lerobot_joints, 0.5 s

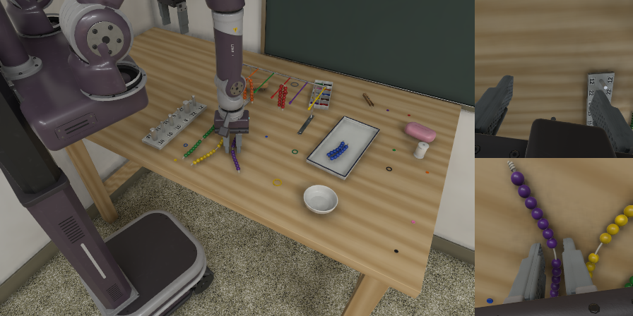R joints 10 34 67 80 2 0 -58, 325 -237 814, -1 0 -100, -71 70 0, 24. L joints -3 29 14 105 0 31 3, 443 168 1032, 0 0 -100, 0 -100 0, 94. Torso joints 818. Base. Camera -143 -786 1478, 47 53 -70, 73 -68 -3
{"right_j1.pos": 10.3, "right_j2.pos": 34.0, "right_j3.pos": 67.1, "right_j4.pos": 79.7, "right_j5.pos": 2.2, "right_j6.pos": -0.5, "right_j7.pos": -58.1, "right_grip.pos": 26, "left_j1.pos": -3.1, "left_j2.pos": 29.5, "left_j3.pos": 14.3, "left_j4.pos": 105.3, "left_j5.pos": 0.0, "left_j6.pos": 31.0, "left_j7.pos": 3.1, "left_grip.pos": 100, "t1.pos": 818.3, "forward.pos": 0.0, "left.pos": 0.0, "turn_left.pos": 0.0}

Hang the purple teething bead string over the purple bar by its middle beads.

{"right_j1.pos": 10.3, "right_j2.pos": 32.1, "right_j3.pos": 65.5, "right_j4.pos": 82.9, "right_j5.pos": 1.9, "right_j6.pos": -0.2, "right_j7.pos": -58.4, "right_grip.pos": 0, "left_j1.pos": -3.1, "left_j2.pos": 29.2, "left_j3.pos": 14.7, "left_j4.pos": 105.0, "left_j5.pos": 0.0, "left_j6.pos": 31.1, "left_j7.pos": 3.1, "left_grip.pos": 100, "t1.pos": 818.4, "forward.pos": 0.3, "left.pos": 0.1, "turn_left.pos": 0.0}
